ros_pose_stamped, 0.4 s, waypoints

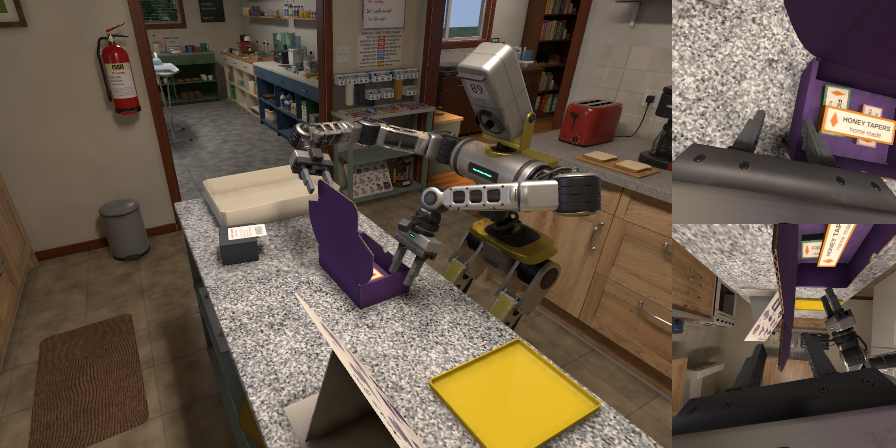R 607 -90 1099, 12 89 -45, -96 -1 -28, 52. L 500 144 931, 43 0 -90, 1 -100 0, 52. Base. Camera 1037 826 1529, -41 -78 -47, -89 46 -1
right_pose: {position: {x: 0.6068, y: -0.0901, z: 1.0994}, orientation: {x: -0.653, y: 0.545, z: 0.280, w: 0.444}}
right_gripper: {position: 0.0518}
left_pose: {position: {x: 0.5005, y: 0.1438, z: 0.9305}, orientation: {x: 0.975, y: 0.005, z: 0.220, w: 0.000}}
left_gripper: {position: 0.0517}
base: {forward: 0.0000, left: 0.0000, turn_left: 0.000}

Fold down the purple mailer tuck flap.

right_pose: {position: {x: 0.5973, y: -0.0898, z: 1.0962}, orientation: {x: -0.653, y: 0.546, z: 0.280, w: 0.444}}
right_gripper: {position: 0.0170}
left_pose: {position: {x: 0.5005, y: 0.1442, z: 0.9270}, orientation: {x: 0.976, y: 0.005, z: 0.217, w: -0.003}}
left_gripper: {position: 0.0519}
base: {forward: 0.0001, left: 0.0000, turn_left: 0.000}
